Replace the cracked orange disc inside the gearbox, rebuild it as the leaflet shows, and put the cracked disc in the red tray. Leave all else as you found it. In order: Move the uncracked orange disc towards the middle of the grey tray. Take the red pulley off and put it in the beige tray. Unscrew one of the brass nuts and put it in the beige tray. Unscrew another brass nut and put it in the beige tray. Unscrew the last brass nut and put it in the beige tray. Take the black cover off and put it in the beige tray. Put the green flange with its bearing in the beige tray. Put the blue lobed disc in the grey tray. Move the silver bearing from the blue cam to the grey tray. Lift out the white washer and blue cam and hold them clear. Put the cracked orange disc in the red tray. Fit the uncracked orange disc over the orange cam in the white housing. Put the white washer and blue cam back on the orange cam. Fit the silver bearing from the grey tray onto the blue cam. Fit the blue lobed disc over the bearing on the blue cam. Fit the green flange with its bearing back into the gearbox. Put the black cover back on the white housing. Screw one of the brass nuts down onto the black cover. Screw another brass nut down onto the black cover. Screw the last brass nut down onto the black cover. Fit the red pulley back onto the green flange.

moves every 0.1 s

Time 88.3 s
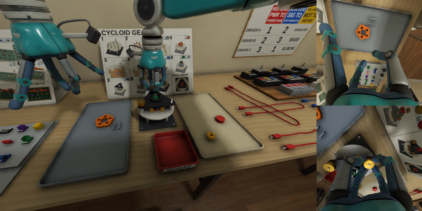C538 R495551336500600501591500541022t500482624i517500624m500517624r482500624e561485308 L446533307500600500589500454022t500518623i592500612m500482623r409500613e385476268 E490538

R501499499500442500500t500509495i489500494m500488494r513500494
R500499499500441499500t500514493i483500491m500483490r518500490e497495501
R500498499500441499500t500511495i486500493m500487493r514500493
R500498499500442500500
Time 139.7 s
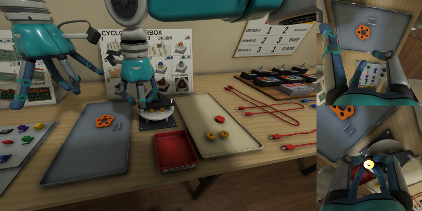C538 R487550314500600500597500525028t500479623i521500623m500521623r478500623e559490306 L446533307500600500589500454022t500518623i592500612m500482623r409500613e385476268 E490538

R500498499500498500500t500504500i496500500m500496500r504500500
R500498499500493500500t500505500i495500500m500495500r505500500
R500499499501475500500t500505500i495500500m500495500r505500500
R500499499501455500500t500500499i495500500m500495500r505500500
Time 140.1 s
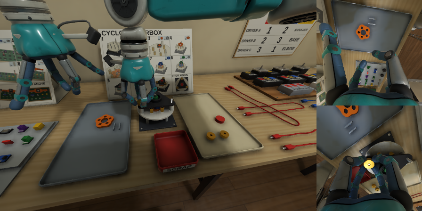C538 R486550314500600500594500535023t500482624i518500623m500518623r481500623e559490306 L446533307500600500589500454022t500518623i592500612m500482623r409500613e385476268 E490538

R501499499500445500500t500503498i496500498m500495498r504500498
R501499499500442499500t500509496i488500494m500488494r512500494e500491502
R500499499500442499500t500514493i481500489m500482489r518500490
R500498499500441499500t500514493i480500489m500481489r518500490
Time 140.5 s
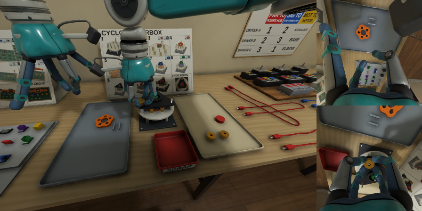C538 R486550314500600501528499596020t500483623i517500623m500516623r483500623e559486307 L446533307500600500589500454022t500518623i592500612m500482623r409500613e385476268 E490538

R501498499500441500500
R501498499500441500500e499491502
R501498499500442499500
R501498499500442499500
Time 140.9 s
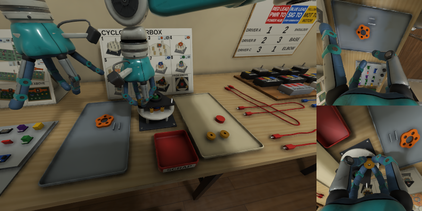C538 R486550314500600501443499582019t500484623i516500623m500516623r484500622e558483307 L446533307500600500589500454022t500518623i592500612m500482623r409500613e385476268 E490538

R501498499500441500500
R501498499500441500500
R501498499501441499500e498492501
R501498499501441499500
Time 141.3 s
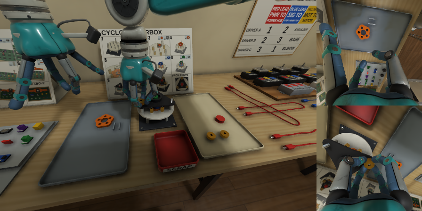C538 R486550314500600500402500519019t500484622i516500623m500516623r484500622e558481308 L446533307500600500589500454022t500518623i592500612m500482623r409500613e385476268 E490538

R501498499500441499500
R501498500500441499500
R501498500500441500500
R501498499500441500500e499493501
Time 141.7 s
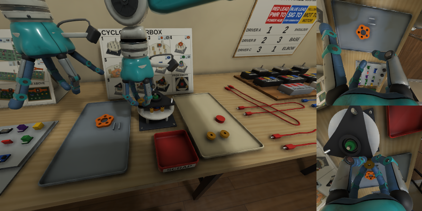C538 R486550314500600500431500427019t500484623i516500623m500516623r484500622e558480308 L446533307500600500589500454022t500518623i592500612m500482623r409500613e385476268 E490538

R501498499501442500500
R501498500501442500500
R501498500500441499500
R501498500500441499500
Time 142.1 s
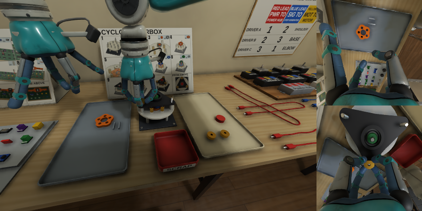C538 R486549314500600500512500401019t500484623i516500623m500516623r483500622e557478308 L446533307500600500589500454022t500518623i592500612m500482623r409500613e385476268 E490538

R501498499501441500500e500496500
R501498499501441500500
R501498500500441500500
R501498499500445500500
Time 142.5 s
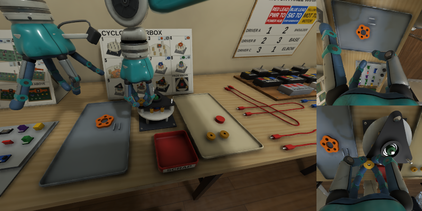C538 R486550314500600500585500447019t500483623i516500623m500516623r483500622e557478308 L446533307500600500589500454022t500518623i592500612m500482623r409500613e385476268 E490538

R501498499500466500500e500497500
R501498499500488500500
hold
hold
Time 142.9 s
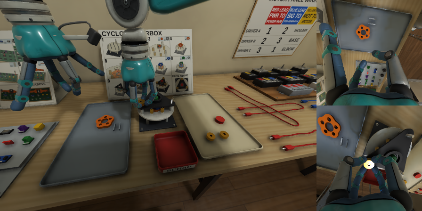C538 R486551314500600500597501475019t500483623i516500623m500516623r483500622e557477308 L446534307500600500589500454022t500518623i592500612m500482623r409500613e385476268 E490538

R501498499500502500500t500510496i486500493m500486493r514500494
R501498499500506500500t500503499i495500498m500495498r505500498
R501498499500524500500t500499500i501500500m500501500r499500500
R500498499500543500500t500498500i502500500m500502500r498500500
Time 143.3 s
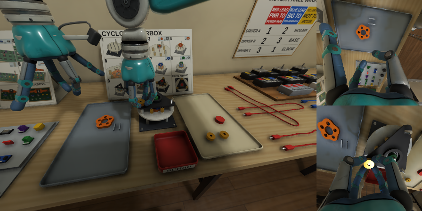C538 R486550314499600500594501467021t500482623i517500623m500516623r483500623e557478308 L446534307500600500589500454022t500518623i592500612m500482623r409500613e385476268 E490538

R500499499500552500500t500498500i503500500m500503500r498500500e500502500
R500499499500554500500i502500500
R500498500500555500500t500499499r499500499
R500498499500555500500t500500499e500501500
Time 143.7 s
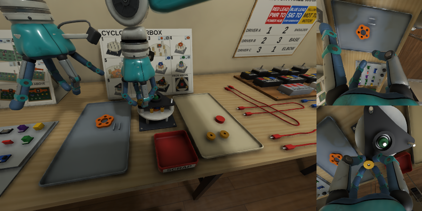C538 R487550314500600500534500406026t500480623i519500623m500519623r480500623e557478308 L446533307500600500589500454022t500518623i592500612m500482623r409500613e385476268 E490538

R500499499500556500500
R500499499500555500500
R500499499500555500500i501500500m500501500
R500498499500556501500r500500501e500501500
